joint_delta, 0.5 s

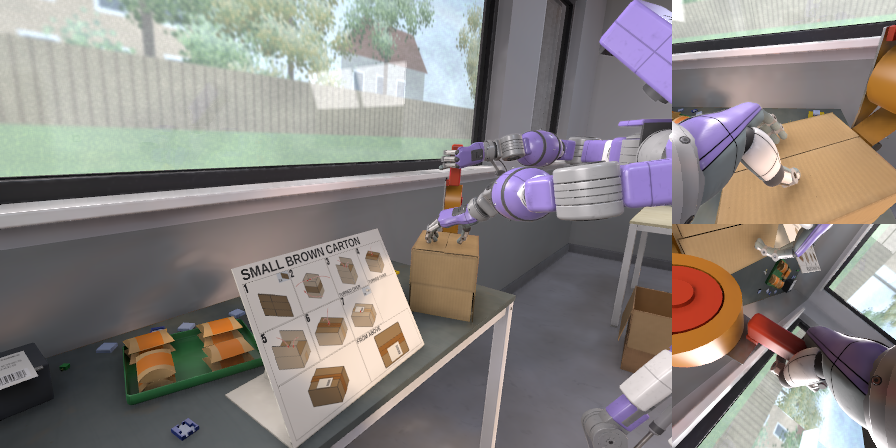R joints 113 95 -87 126 23 -29 -27, 541 -405 419, 84 -55 -6, 53 83 -19, 0, tips 35 65 102, 20 38 70, 5 36 67, -9 35 62. L joints 106 7 -98 91 36 -49 103, 519 -210 206, -1 -50 -86, -97 20 -11, 52, tips 17 -17 124, 21 -83 125, 4 -84 125, -12 -99 121. Torso joints 441. Base. Camera 693 877 477, 14 -97 -22, -99 -15 2

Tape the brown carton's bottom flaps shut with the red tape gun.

R504403535545514330428500t499507494i500506482m499508495r500507483 L495498497492509510494506t498506500i500500500m500500500r499502501 B500500500
